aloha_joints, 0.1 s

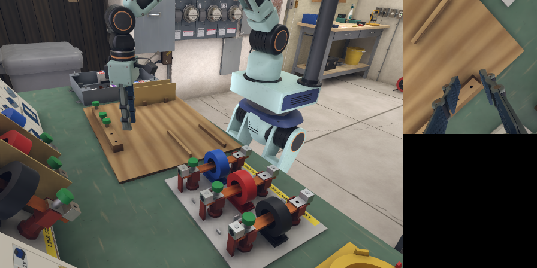R joints -7 38 -11 90 9 52 27, 575 2 119, 0 1 -100, 56 83 1, 42. Torso joints 412. Base. Camera 816 727 491, -50 -72 -48, -83 55 5
[-0.130, 0.671, -0.189, 1.574, 0.162, 0.914, 0.478, 0.30, 0.412, 0.000, 0.000, 0.000]

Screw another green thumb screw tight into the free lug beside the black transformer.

[0.020, 0.710, -0.117, 1.514, 0.099, 0.925, 0.104, 0.30, 0.412, 0.000, 0.000, 0.000]
